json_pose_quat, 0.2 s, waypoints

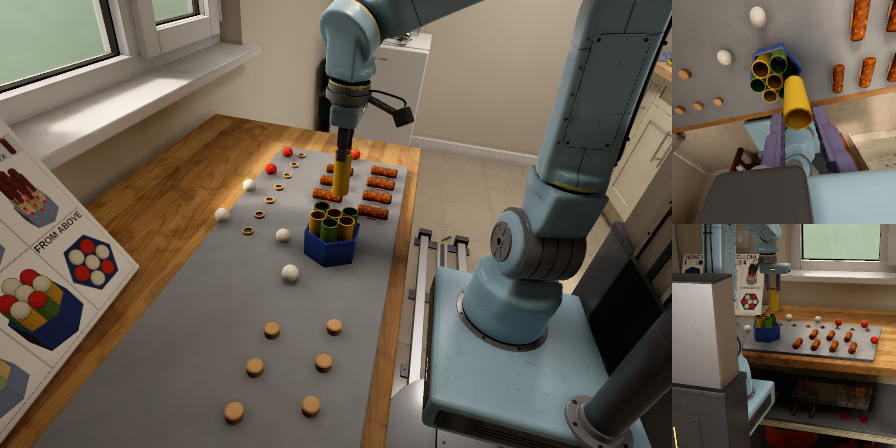R 399 -19 210, 1 0 -100, 0 -100 0, 29. Base. Camera 290 569 495, 15 -80 -59, -97 -24 8
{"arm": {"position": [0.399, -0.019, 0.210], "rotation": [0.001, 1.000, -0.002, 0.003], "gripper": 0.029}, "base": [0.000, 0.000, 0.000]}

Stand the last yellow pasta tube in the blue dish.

{"arm": {"position": [0.400, -0.023, 0.181], "rotation": [0.002, 1.000, -0.002, 0.003], "gripper": 0.026}}
